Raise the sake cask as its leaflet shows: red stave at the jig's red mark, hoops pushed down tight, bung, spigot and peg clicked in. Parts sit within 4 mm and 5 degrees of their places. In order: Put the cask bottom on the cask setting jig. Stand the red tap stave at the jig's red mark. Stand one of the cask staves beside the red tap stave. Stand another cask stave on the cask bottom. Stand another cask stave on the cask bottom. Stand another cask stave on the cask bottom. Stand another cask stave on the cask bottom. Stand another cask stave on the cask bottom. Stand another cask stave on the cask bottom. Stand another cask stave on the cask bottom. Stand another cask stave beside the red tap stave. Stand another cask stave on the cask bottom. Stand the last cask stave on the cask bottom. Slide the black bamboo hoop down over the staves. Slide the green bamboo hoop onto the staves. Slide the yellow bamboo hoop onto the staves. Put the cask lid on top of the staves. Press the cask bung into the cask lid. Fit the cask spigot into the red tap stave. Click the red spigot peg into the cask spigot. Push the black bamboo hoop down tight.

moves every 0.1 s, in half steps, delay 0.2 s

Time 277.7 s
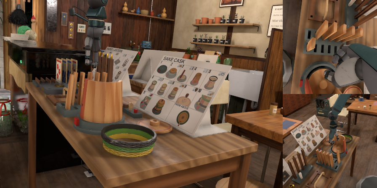C512 R453527496490580441513560579012t518553619i523580599m503582604e428396462

R450498523500568500500
R453498523500562500500
R460498522500554500500
R470498515500540500500
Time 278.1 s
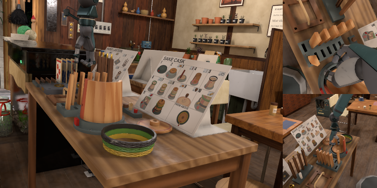C512 R439527502459580456554560558012t518553619i523580599m503582604e422394464

R481500510500526500500
R493500504500514500500
R497500500
hold
